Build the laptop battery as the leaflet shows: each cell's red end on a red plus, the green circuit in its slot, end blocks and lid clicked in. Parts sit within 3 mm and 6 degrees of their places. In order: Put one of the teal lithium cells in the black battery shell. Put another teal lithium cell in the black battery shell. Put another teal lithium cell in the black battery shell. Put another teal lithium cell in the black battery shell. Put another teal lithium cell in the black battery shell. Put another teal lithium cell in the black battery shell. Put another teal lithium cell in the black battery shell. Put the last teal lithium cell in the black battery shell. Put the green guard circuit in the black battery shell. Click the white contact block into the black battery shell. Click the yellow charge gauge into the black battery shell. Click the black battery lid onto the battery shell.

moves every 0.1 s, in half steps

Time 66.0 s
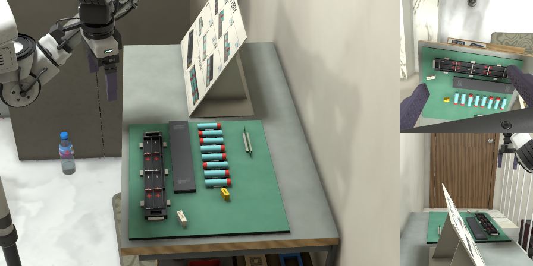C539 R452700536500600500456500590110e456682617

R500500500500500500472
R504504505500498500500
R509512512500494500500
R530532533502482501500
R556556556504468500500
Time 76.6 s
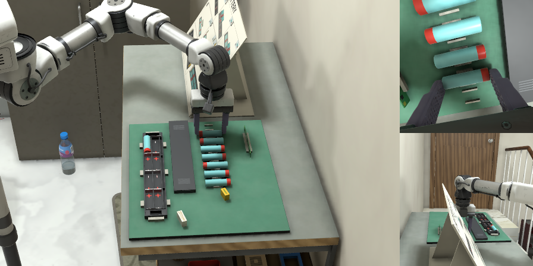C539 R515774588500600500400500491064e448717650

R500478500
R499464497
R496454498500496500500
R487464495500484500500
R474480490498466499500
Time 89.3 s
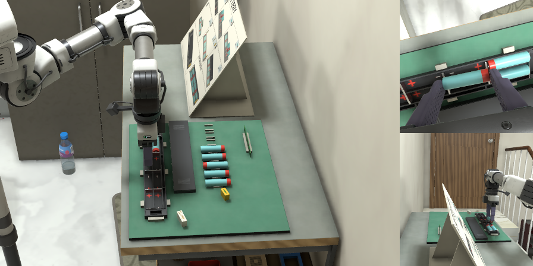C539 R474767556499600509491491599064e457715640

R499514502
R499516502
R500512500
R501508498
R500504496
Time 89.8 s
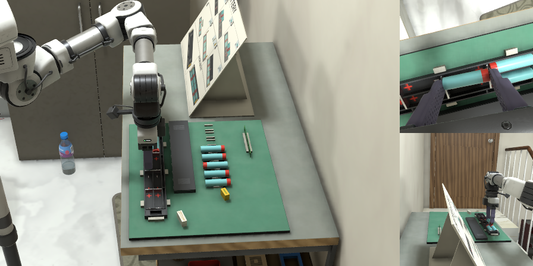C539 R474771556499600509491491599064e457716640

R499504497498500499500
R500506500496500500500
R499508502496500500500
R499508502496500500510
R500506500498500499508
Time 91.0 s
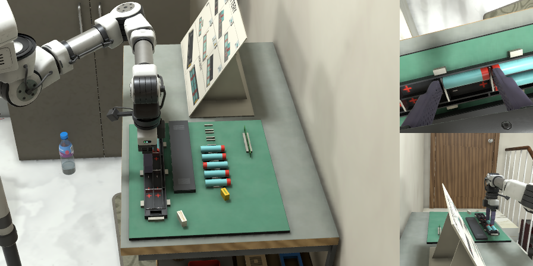C539 R474773556499600506491494599072e456718642

R500480500500500500510
R502472501500498500500
R507470504500492500500
R528480511498470499500
R553492520497444496500
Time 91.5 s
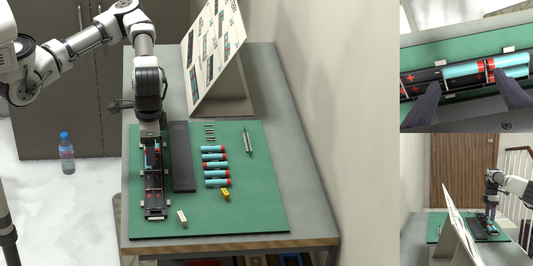C539 R476767557499600506482494598082e455715642

R579500530497416496500
R596502537498398495500
R603502541498388495500
R605500542497386494500
R603500541496388495500
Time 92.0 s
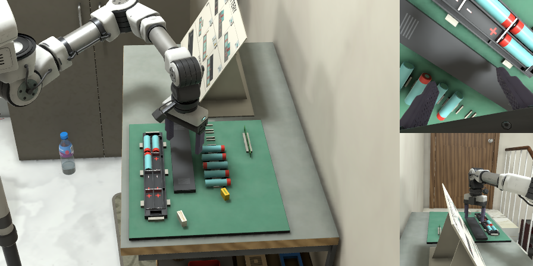C539 R497767565499600503418498557082e454712643

R596502537496396498500
R572508526498422499500
R548510517499450497500
R523510508499476497500
R508508502
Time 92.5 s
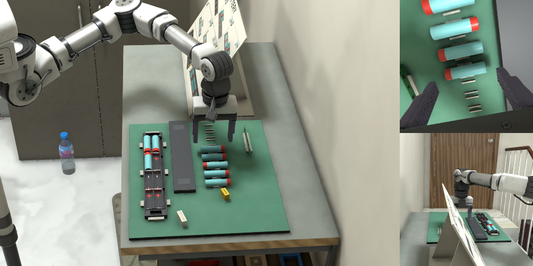C539 R516768572500600500401500489082e456712640

hold
hold
hold
R499518497500502500500
R499534497500504500500
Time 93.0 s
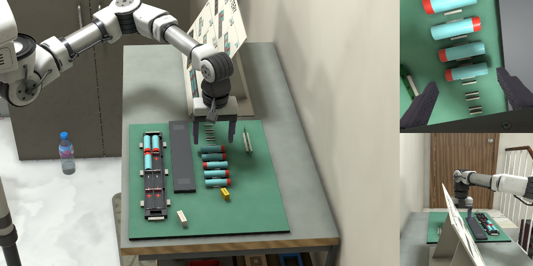C539 R516770572500600500401500489082e456713640

R499530497
R499514497500502500475
R498504499
R500502500
hold
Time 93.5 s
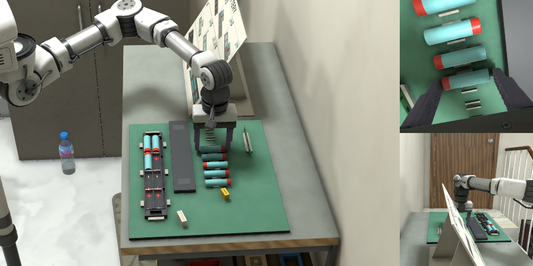C539 R516774571500600500400500491066e456715640

hold
hold
R500498500
R500490500
R500478500
R500462500
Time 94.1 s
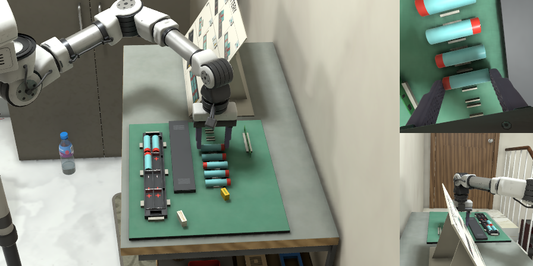C539 R516772571500600500400500491064e456714640

R498454499500496500500
R487466495503482499500
R472482489503466499500
R452494480503444499500
R437498474503422499500
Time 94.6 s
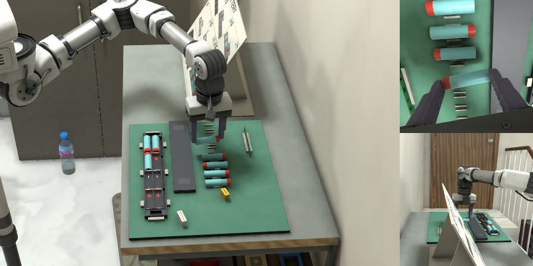C539 R511765569500600501405501468064e454708640

R428498469505410498500
R424498467505406498500e493482501
R422500468505406498500e497496501
R423500469505406496500e503506499
R426500468506408494500e505502496
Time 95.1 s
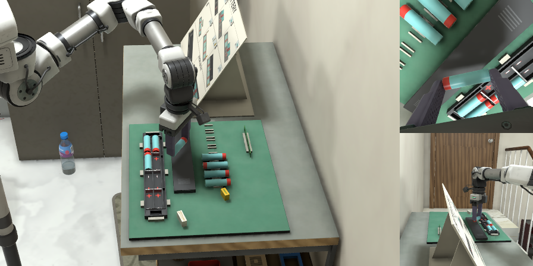C539 R491765562500600506459505409064e452703640

R431500471505414496500e503488490
R447508480504434497500e505496491
R467512486504456497500e512516495
R483512493501478498500e510522499
R495508497500492500500e504512500
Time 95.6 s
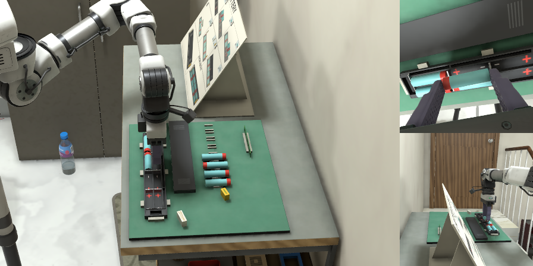C539 R479767557499600509509509401064e454704639

hold
hold
hold
R500508500
R500514500
R498516499
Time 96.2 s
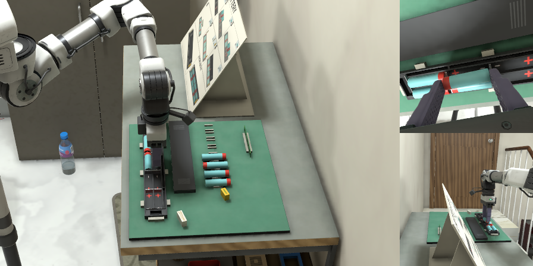C539 R479769557499600509509509401064e454706639

R499512497
hold
R502504496
R501504498498500499500
R500508500
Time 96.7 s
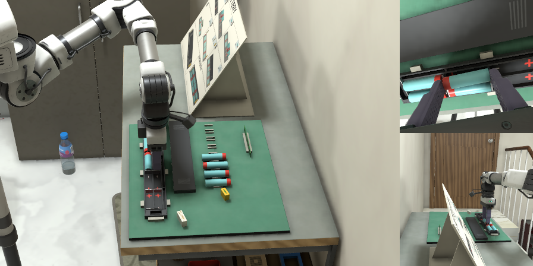C539 R479771556499600509509509401064e455706639

R500508500496500500500
R500510500496500500510
R500506500497500501508
hold
hold
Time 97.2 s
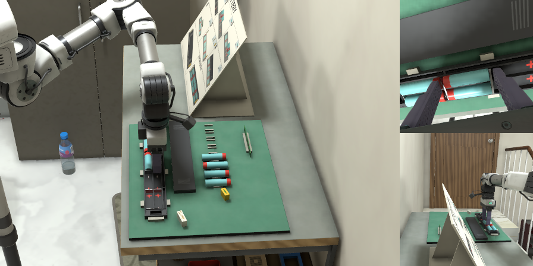C539 R479773556499600506509506401072e455708640

hold
hold
R500490500
R500480500500502500510
R502472501
R506470501500508500500
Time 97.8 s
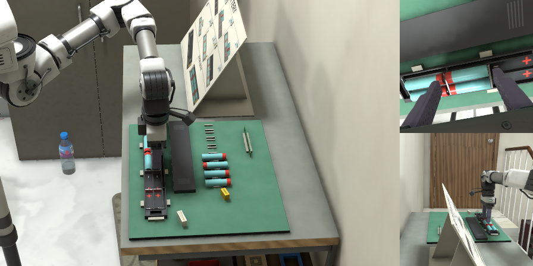C539 R479768556499600506508506401072e454707640

R525480505497528501500
R547492510496554503500
R569500515496580503500
R584502517496600503500
R592502519495610504500
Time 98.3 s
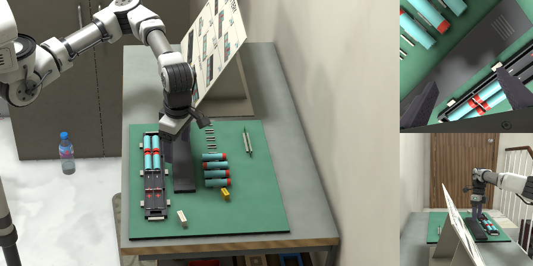C539 R495767559500600503447503415082e456712640

R594502520496612503500
R591500521497608501500
R584502517497600501500
R566506513497578501500
R541512509498552499500
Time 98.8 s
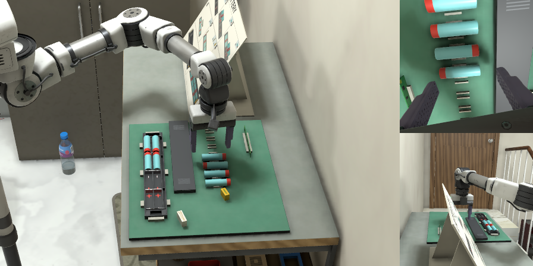C539 R515767563499600500402499481082e461719636

R519510506499526497500
R506508501
hold
hold
hold
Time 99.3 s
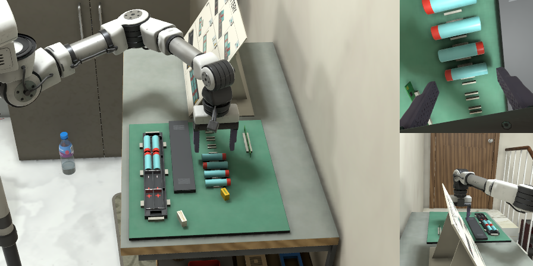C539 R517769564500600500401500488082e461721635

R501516498500502500500e502516501
R500532496500504500500
R499532497
R498516499500502500475
hold
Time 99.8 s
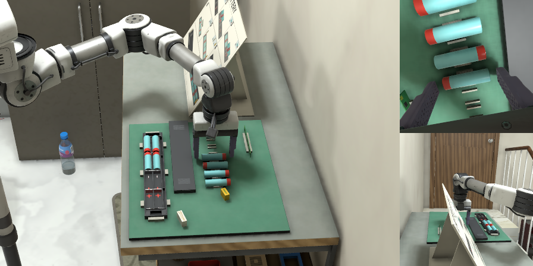C539 R517774563500600500400500491082e462724636

hold
hold
hold
hold
hold
R500490500
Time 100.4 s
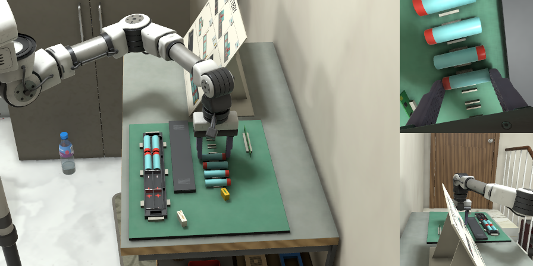C539 R517774563500600500400500491064e462724636

R500478500
R500462500
R497454496500502500500
R487464491500516500500
R469482481502534501500
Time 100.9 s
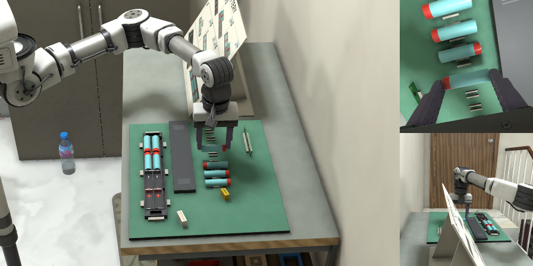C539 R516766563500600500400500495064e462720635

R447494468504558502500
R428498456505578503500
R418498450504590505500e503482490
R414500448504594505500e504472484
R412500449503594506500
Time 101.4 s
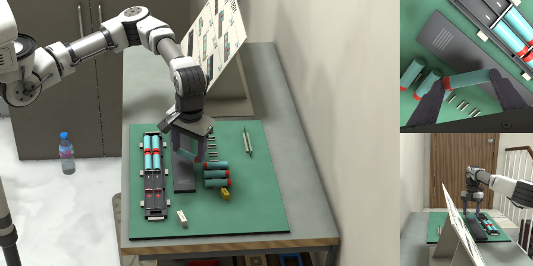C539 R498765552500600504419498559064e462716633

R413500447505594507500
R416500449505590507500e517490468
R423500453503584506500e514476467
R441506465503564506500e511480472
R462512477502542505500e510498482
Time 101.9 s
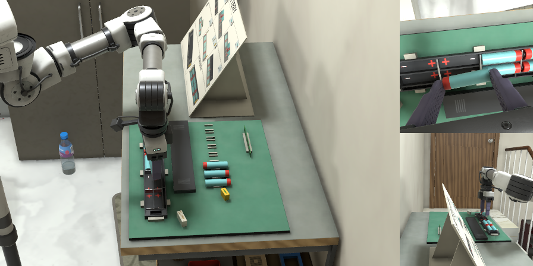C539 R477765540500600509481492598064e466713625

R482512490500520504500
R493508496
R498504499
hold
hold
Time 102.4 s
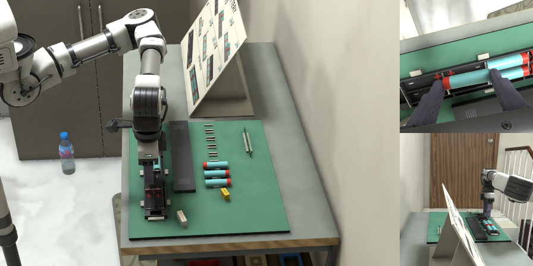C539 R475767539499600509490491599064e467714624

R500508500
R500516500
R500516500
R500512500
R499508497
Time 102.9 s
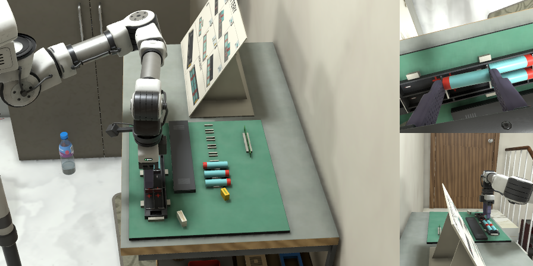C539 R475771539499600509490491599064e467715624

hold
R501502498498500499500
R500504500
R500508500496500498500
R500510500496500498510
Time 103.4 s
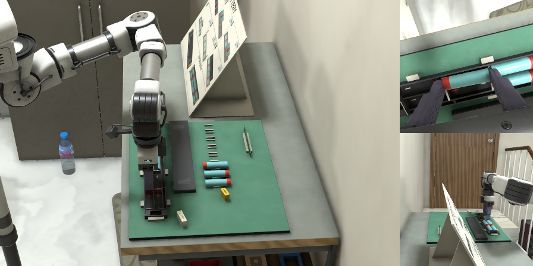C539 R475772539500600507490493599064e467716625

R502506501497500501508
R500502500
R500500500500500500500
hold
hold
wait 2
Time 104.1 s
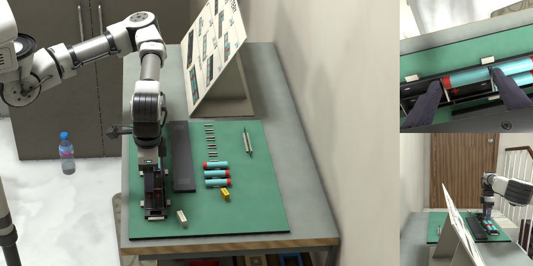C539 R475773539499600506490494599072e467717626

R500490500
R500480500500500500510
R502472501500498500500
R509470505500492500500
R530480512499470497500
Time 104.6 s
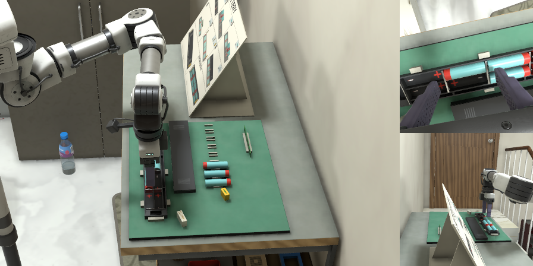C539 R476768539499600506488494599078e466714626

R552492522497446496500
R578500532497420496500
R595500539497402496500
R605500542497390494500
R607500543497388494500
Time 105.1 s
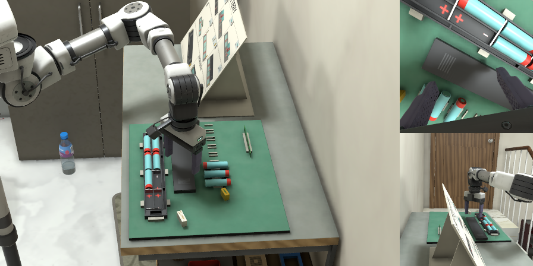C539 R499766548499600503419498558082e463712630

R604502544497392496500
R595502539496400498500
R573506529497424496500
R547510519499452497500
R523512508499476497500
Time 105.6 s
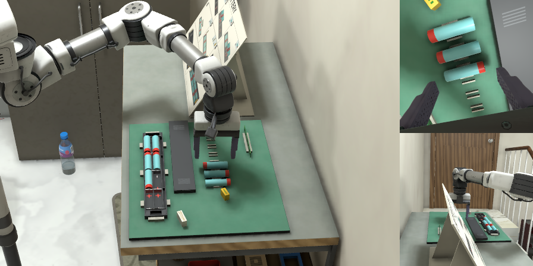C539 R518768555499600500400499494082e464711629

R508508502
R500504500
hold
hold
hold
R499508497500498500500
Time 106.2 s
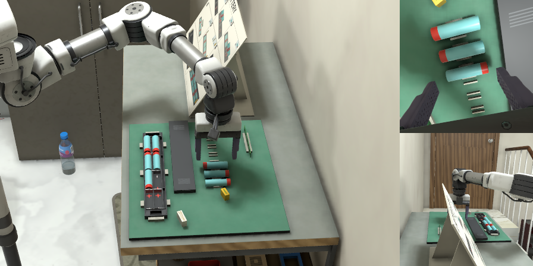C539 R518769556500600500400500492082e464712629

R496518495500496500500
R497522496
R498522499
R500516500
R500512500500500500475
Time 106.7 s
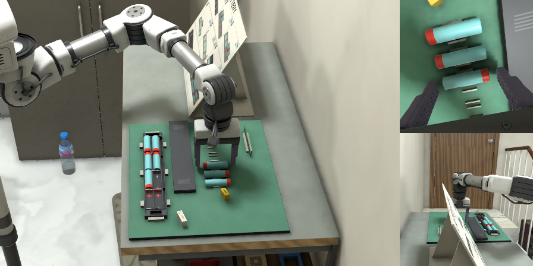C539 R517774555500600500400500491082e464714629

hold
hold
hold
hold
hold
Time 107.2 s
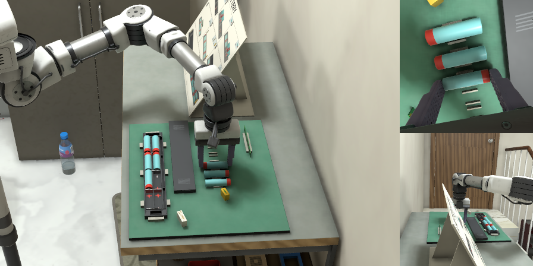C539 R517774555500600500400500491064e464714629

R500498500
R500490500
R500478500
R499462502
R497454501500496500500
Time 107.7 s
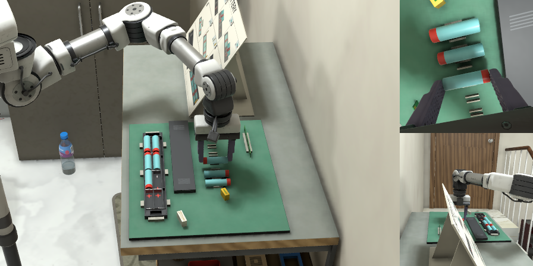C539 R517769555500600500400500490064e464712629

R487464495502484501500
R473482487502466501500
R453496478503442499500
R438498472504422500500
R427498467505410498500
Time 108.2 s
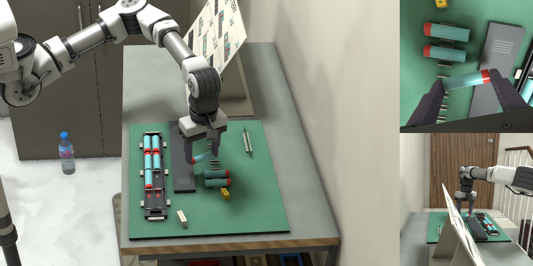C539 R507765550500600503415501447064e462705628

R424498465505406498500e498488495
R423500466506406497500e502494492
R424500467505406496500e508506490
R427500467506408494500e508498486
R431502468505414496500e509500484
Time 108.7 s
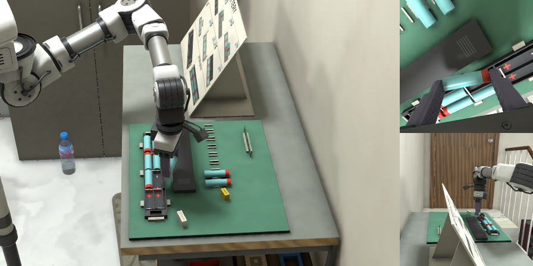C539 R487765542500600507482507402064e462703626

R448506478504434497500e511512488
R467510486504456497500e510512490
R483512493501478498500
R495510497
hold
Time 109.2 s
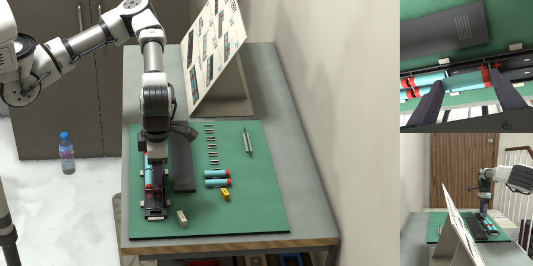C539 R481767539499600509509509401064e464704624

hold
hold
R500506500
R500514500
R498516499
R498514499
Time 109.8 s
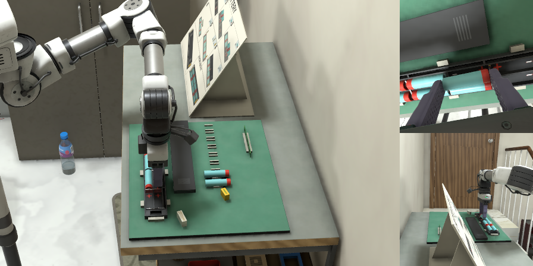C539 R481770539499600508509509401064e465705624

R501508498
R502504496
R502502496
R499504497498500499500
R500508500496500500500
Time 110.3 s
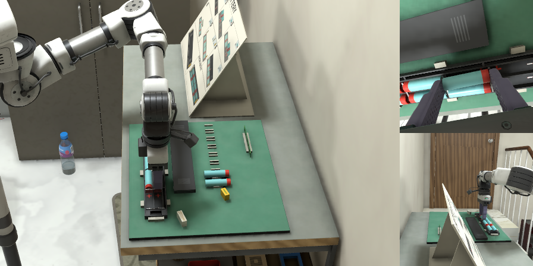C539 R481771539499600508509508401064e465706623

R500510500496500500510
R500506500497500501508
hold
hold
hold
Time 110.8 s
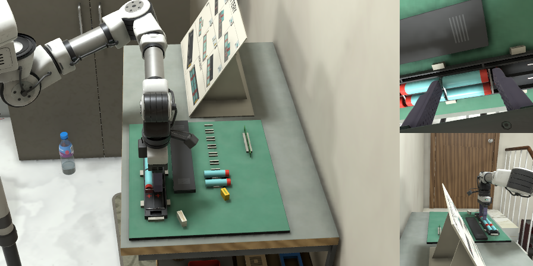C539 R481773539499600506509506401072e465707624

hold
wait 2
R500492500
R500482500500500500510
R502472501500502500500
R508470502500508500500
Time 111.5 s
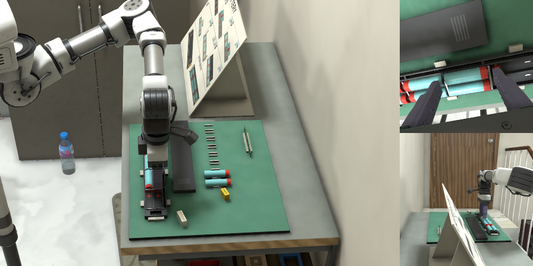C539 R481769539499600506509506401072e464706625

R527478506497528501500
R547490510496554503500
R568500517497580505500
R583502519495600504500
R591502521496610503500
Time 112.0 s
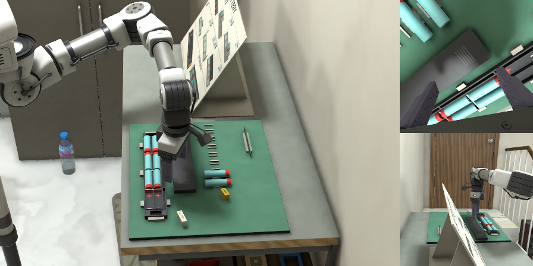C539 R494766542499600504456503410082e465711626

R593502522495612502500
R591502521496608503500
R585502520496602500500
R565506515496578498500
R541510509498550499500
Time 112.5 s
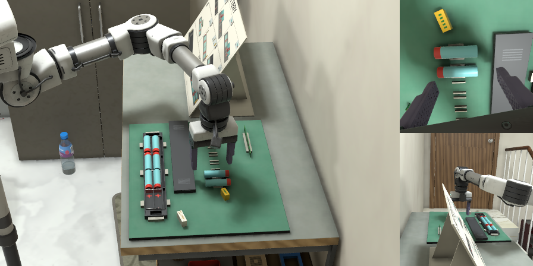C539 R516767547500600500403500477082e468718623

R519510503500526500500
R506508501
hold
hold
hold
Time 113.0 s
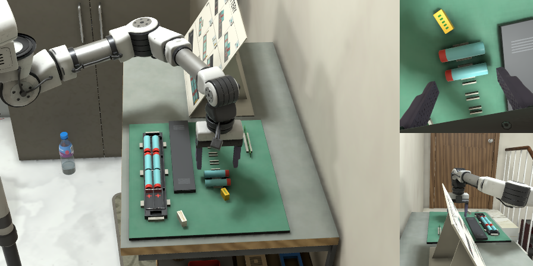C539 R518769547500600500401500489082e469719623

R499518497500502500500e502516501
R499532497500504500500
R499530497
R500516500500502500475
hold
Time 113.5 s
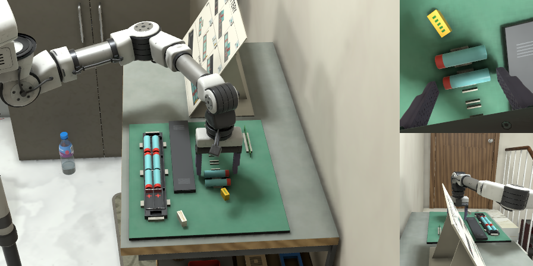C539 R518774547500600500400500491082e469723623

hold
hold
hold
hold
R500498500
R500490500
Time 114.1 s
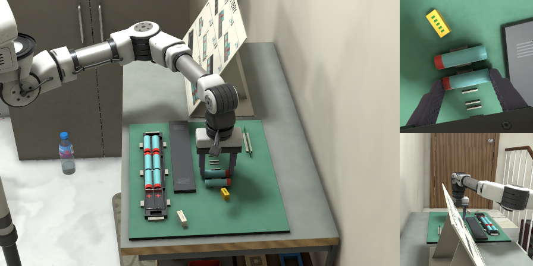C539 R518774547499600500400500491064e469723623

R500478500
R500462500
R496454498501496498500
R484464491501482498500
R469482481503466499500
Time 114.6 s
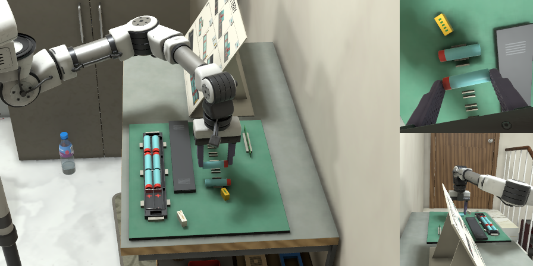C539 R516765546500600500402500482064e468718623

R448494466504442500500
R429498454504422500500
R417500447504410497500
R415500446504408497500
R414500445505406498500
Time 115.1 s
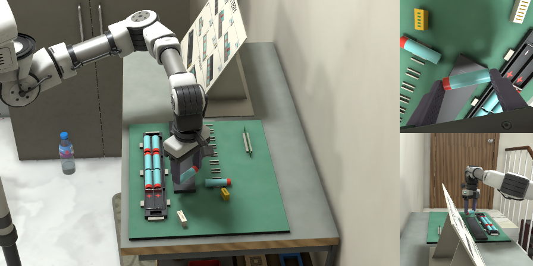C539 R499765535500600504431503427064e469712619

R414498445506406497500
R416498449506408494500
R421500452506414494500
R441506463502434496500e505482466
R462512477501456498500e505496478
